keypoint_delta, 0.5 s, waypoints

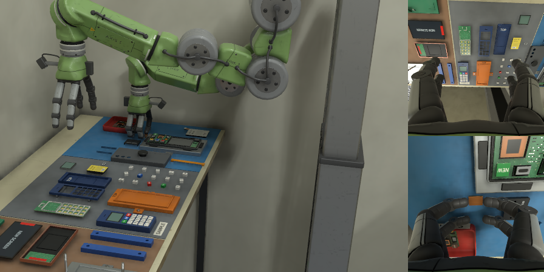R -187 754 1898, 0 100 0, -21 0 -98, 22, tips 18 -19 131, 18 19 131, -18 19 131, -18 -19 130. L -297 506 1409, 0 100 0, 20 0 98, 126, tips 18 74 147, 18 -74 147, -18 -74 147, -18 74 147. Base. Camera 1616, 1 37 93, 100 -4 0

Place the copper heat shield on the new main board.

R500500500499500492502500507t500502500i500498500m500493500r500506500 L500500500 B500500500
